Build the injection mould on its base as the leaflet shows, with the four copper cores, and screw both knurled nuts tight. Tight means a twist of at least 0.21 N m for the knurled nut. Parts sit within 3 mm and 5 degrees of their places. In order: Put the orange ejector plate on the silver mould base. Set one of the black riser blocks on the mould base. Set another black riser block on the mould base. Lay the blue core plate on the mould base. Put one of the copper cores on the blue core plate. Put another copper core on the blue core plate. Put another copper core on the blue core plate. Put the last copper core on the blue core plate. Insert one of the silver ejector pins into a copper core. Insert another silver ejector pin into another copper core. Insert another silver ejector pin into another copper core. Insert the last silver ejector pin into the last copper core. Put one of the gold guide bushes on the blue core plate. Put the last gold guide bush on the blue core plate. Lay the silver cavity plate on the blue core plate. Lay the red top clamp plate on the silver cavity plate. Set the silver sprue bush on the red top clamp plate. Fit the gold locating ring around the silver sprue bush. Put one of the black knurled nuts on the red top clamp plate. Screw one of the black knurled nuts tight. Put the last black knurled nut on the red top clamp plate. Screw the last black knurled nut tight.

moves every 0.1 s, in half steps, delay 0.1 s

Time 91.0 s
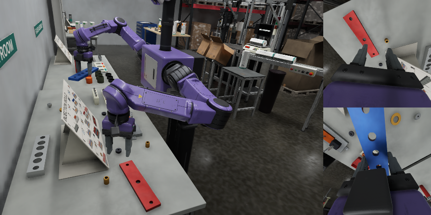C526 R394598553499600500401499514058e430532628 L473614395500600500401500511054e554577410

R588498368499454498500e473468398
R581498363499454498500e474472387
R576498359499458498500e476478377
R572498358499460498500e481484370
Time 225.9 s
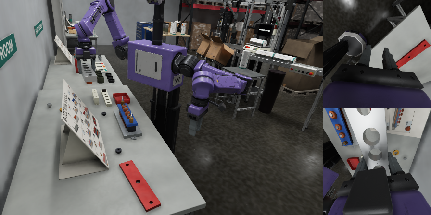C526 R406586525500600500409500459058e417502604 L540614436500600500442500419035e600575490

B500500486
R503494497 L506500501
hold
hold
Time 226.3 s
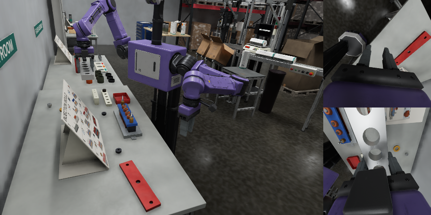C526 R404586528500600500408500462058e418502606 L535614435500600500439500421035e598576488

R503494500
hold
hold
R517498499e493502498
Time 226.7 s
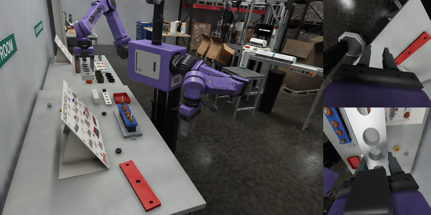C526 R404586528500600500408500462058e418502605 L536614435500600500439500421035e598576488

R536504493e485506497
R568516485e475512489
R597524479e468518480
R619534474e465522464
